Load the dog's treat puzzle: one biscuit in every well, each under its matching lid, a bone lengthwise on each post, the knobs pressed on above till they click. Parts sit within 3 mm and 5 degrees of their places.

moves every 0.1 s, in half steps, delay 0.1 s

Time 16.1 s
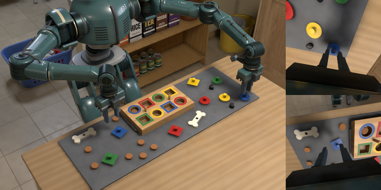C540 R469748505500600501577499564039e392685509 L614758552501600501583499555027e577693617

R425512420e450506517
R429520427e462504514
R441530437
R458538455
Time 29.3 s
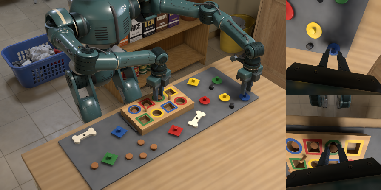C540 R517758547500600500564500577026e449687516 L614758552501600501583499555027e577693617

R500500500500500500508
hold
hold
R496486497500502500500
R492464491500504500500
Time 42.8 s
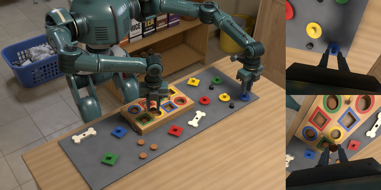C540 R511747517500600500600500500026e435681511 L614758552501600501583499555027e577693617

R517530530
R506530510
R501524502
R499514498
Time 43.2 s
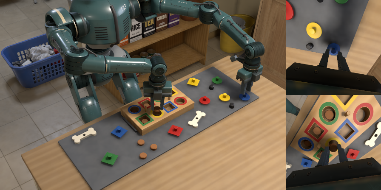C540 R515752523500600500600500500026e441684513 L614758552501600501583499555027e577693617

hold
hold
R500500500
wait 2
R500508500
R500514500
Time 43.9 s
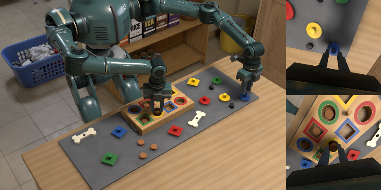C540 R514754523500600500600500500026e441685512 L614758552501600501583499555027e577693617

R500518500
R500514500
R500510500
hold
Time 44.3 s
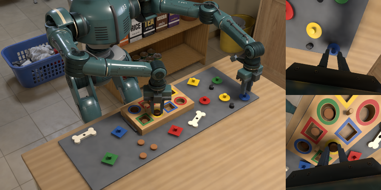C540 R515757523500600501600500500026e441686512 L614758552501600501583499555027e577693617

hold
hold
R500498500500500500510
R500498500500500500508
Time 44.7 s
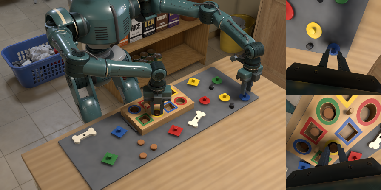C540 R515758523500600500600500500027e441687512 L614758552501600501583499555027e577693617

hold
hold
R498490497
R497470490
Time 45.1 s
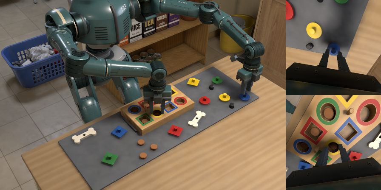C540 R514757523500600500600500500034e441686512 L614758552501600501583499555027e577693617

R491456468500500500505
R482456439
R473470414
R469484400
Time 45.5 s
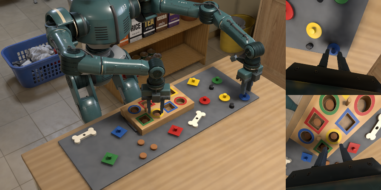C540 R512749514500600500600500500039e438683511 L614758552501600501583499555027e577693617

R468496394
R468504394
R469510396
R467514397
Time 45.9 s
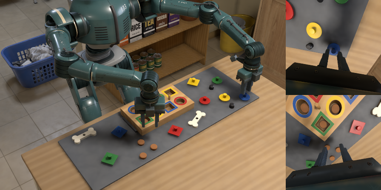C540 R506749492500600501600500500039e433685509 L614758552501600501583499555027e577693617

R471522404
R476532420
R484538443
R492538470
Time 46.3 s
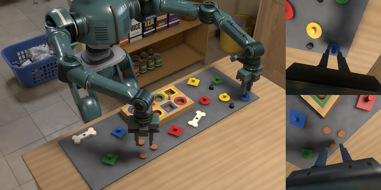C540 R500754474500600501600500500039e434690509 L614758552501600501583499555027e577693617

R499532489
R499524498
R500514500
hold
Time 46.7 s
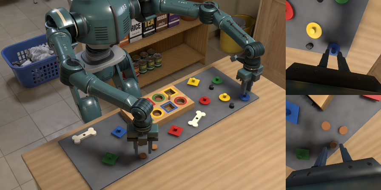C540 R500760471500600501600500500039e436694510 L614758552501600501583499555027e577693617

hold
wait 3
R500512500
R500524500
R501528502
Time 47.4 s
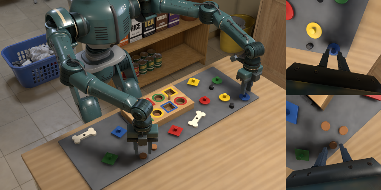C540 R500761471500600500600500500039e436694510 L614758552501600501583499555027e577693617

R500518500
R500510500
hold
hold
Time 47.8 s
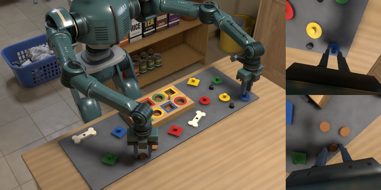C540 R500765471500600501600500500039e436697510 L614758552501600501583499555027e577693617

hold
hold
R500500500500500500485
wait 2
R500500500500500500495
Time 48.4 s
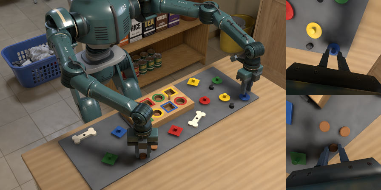C540 R500765471500600500600500500028e436697510 L614758552501600501583499555027e577693617

R502486503
R504460507
R514438522e495458498 Le502500499
R528426546
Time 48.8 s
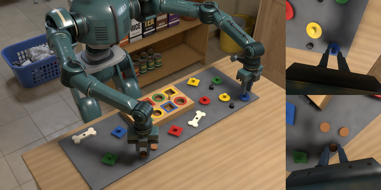C540 R500762472500600500600500500026e436695510 L614758552501600501583499555027e577693617

R541432569
R551448584
R557468594
R559480597502500499500
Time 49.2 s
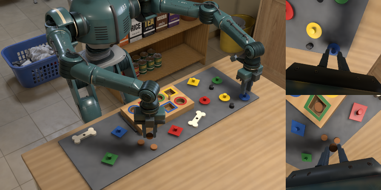C540 R507749485500600500600500500026e437686511 L614758552501600501583499555027e577693617

R560488599
R560496599
R560500599
R560502599
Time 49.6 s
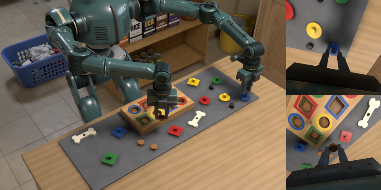C540 R520746506500600501600500500026e445684514 L614758552501600501583499555027e577693617

R560502599
R560506599e563498543
R557510594e560498546
R552514588500500500500
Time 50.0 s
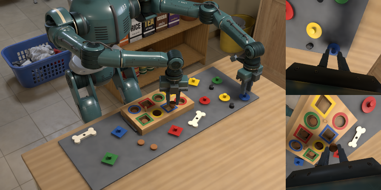C540 R532746526500600501600500500026e457683522 L614758552501600501583499555027e577693617

R540520567
R525528541
R512528516
R503524505
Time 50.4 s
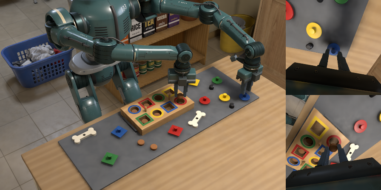C540 R540750541500600501600500500026e466685530 L614758552501600501583499555027e577693617

R500516500
hold
hold
hold
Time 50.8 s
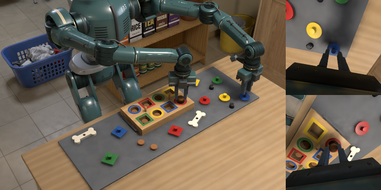C540 R541754541500600501600500500026e467687530 L614758552501600501583499555027e577693617

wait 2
R498508501
R498516501
R498518501
R500514500
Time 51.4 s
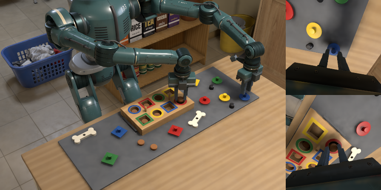C540 R540756542500600501600500500026e467688530 L614758552501600501583499555027e577693617

R500510500
hold
hold
hold
R500500500500500500510
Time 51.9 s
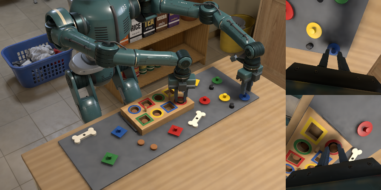C540 R540758542500600501600500500026e467689530 L614758552501600501583499555027e577693617

R500500500500500500508
hold
hold
R498488497
R494468490
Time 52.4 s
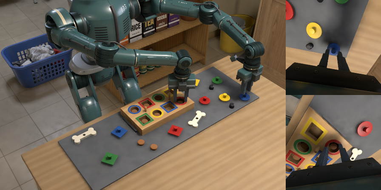C540 R540758542500600501600500500034e467689530 L614758552501600501583499555027e577693617

R484456468500500500505
R469458441
R457470419
R450482407
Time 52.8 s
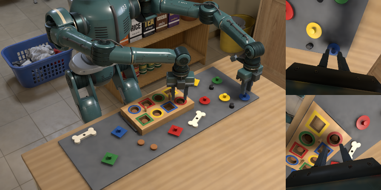C540 R537750535500600501600500500039e462685526 L614758552501600501583499555027e577693617

R448494403
R448500403
R448504403
R449504400
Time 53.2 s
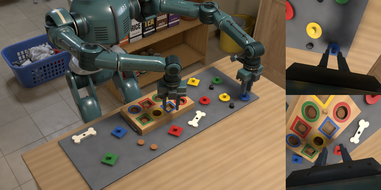C540 R528748518501600501600499500039e452685518 L614758552501600501583499555027e577694617

R449508400
R448512403
R452522410
R459532422
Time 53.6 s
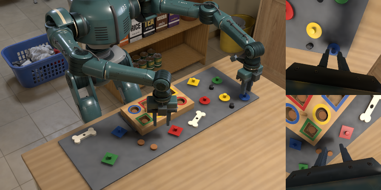C540 R517750495500600501600500500039e444687513 L614758552501600501583499555027e577693617

R471538445
R483538470
R494532490
R499524498
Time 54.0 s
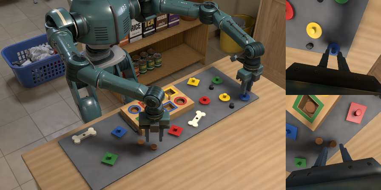C540 R510756483500600501600500500039e441692512 L614758552501600501583499555027e577693617

R503514501
hold
hold
hold
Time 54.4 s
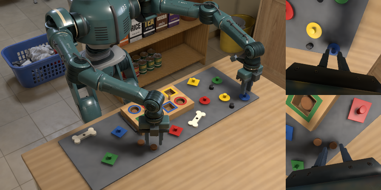C540 R510760482500600501600500500039e442693512 L614758552501600501583499555027e577693617

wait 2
R499512498
R499524498
R498528501
R500520500
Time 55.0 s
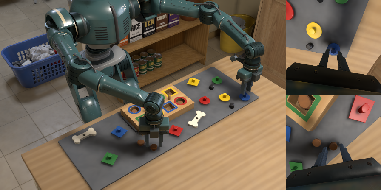C540 R510763482500600501600500500039e442695513 L614758552501600501583499555027e577693617

R500510500
R500504500
hold
hold
hold
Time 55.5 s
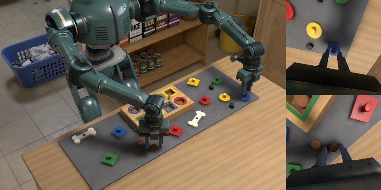C540 R510765482500600501600500500039e442696513 L614758552501600501583499555027e577693617

R500500500500500500485
hold
hold
hold
R501486502
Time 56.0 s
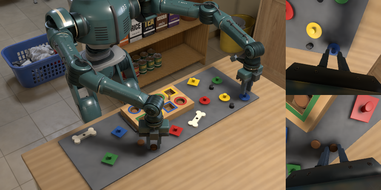C540 R510765482500600501600500500027e442696513 L614758552501600501583499555027e577693617

R503462505500500500496
R507438521
R517426546
R526430570e499448503
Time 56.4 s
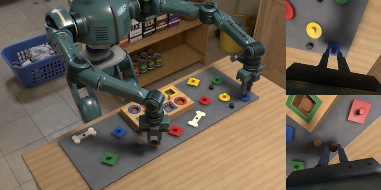C540 R511759484501600501600499500026e441692512 L614758552501600501583499555027e577693617

R534446589
R537466599
R538480605
R538490605
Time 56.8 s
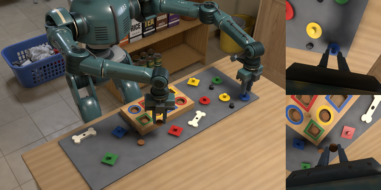C540 R517747501500600500600500500026e442684513 L614758552501600501583499555027e577693617

R539496606
R535506600
R532516590
R524526567
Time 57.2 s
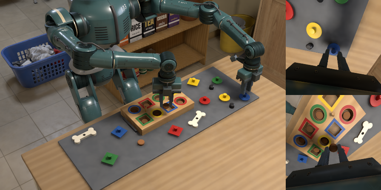C540 R524746523500600500600500500026e449682517 L614758552501600501583499555027e577693617

R514532538
R505532513
R501524502
R500516500
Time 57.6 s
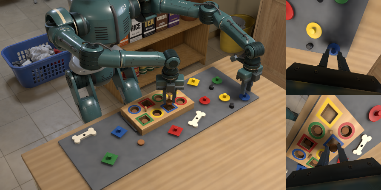C540 R527751532500600501600500500026e454684520 L614758552501600501583499555027e577693617

hold
hold
hold
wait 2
R500508500
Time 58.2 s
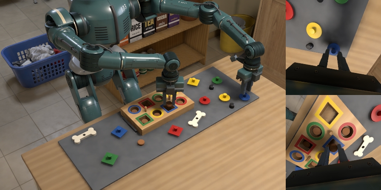C540 R528754532500600501600500500026e454686519 L614758552501600501583499555027e577693617

R499516498
R500520500
R500516500
R500510500
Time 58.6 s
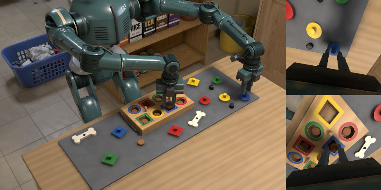C540 R527757532500600501600500500026e454687519 L614758552501600501583499555027e577693617

hold
hold
hold
R500500500500500500510
R500500500500500500508
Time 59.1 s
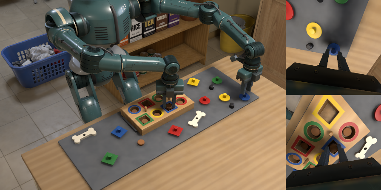C540 R527758532500600501600500500026e454688519 L614758552501600501583499555027e577693617

hold
hold
R498488497
R494470490
R479458471500500500505
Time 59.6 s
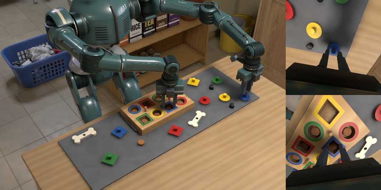C540 R527758532500600501600500500034e454687519 L614758552501600501583499555027e577693617

R461460446
R446470425
R440482414
R438492413e440490474
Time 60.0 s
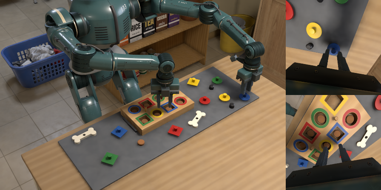C540 R520749522500600501600500500034e446683515 L614758552501600501583499555027e577693617

R437498412
R437504412
R437512412
R443524419
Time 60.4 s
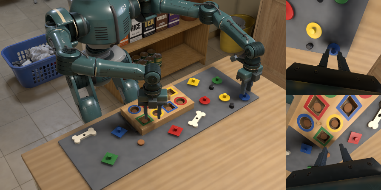C540 R508748503500600501600500500039e433683510 L614758552501600501583499555027e577693617

R454536434
R468540456
R486540478
R496532493
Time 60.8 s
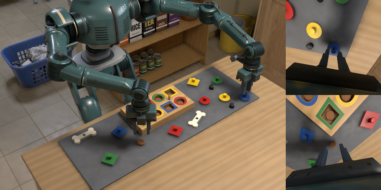C540 R498755490500600501600500500039e426687508 L614758552501600501583499555027e577693617

R500524500
R500512500
hold
R500502500
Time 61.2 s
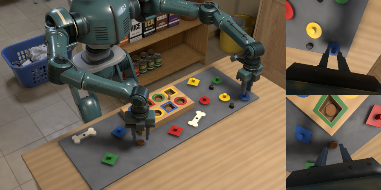C540 R497760489500600501600500500039e426689507 L614758552501600501583499555027e577693617

hold
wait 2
R500512500
R500522500
R500526500
